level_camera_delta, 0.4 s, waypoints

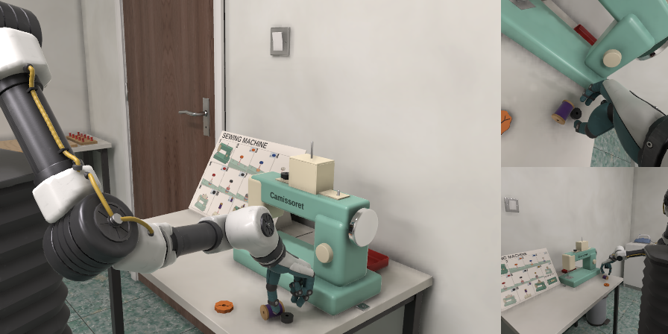R 78 516 897, 0 100 0, 80 0 59, 41, tips 15 19 124, 24 75 125, 7 74 125, -10 40 66, -21 39 59. Base. Camera 559, 0 24 97, 100 -1 0

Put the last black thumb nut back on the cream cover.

R502528500500500500501t500499500r500500500l500500499 B500500500
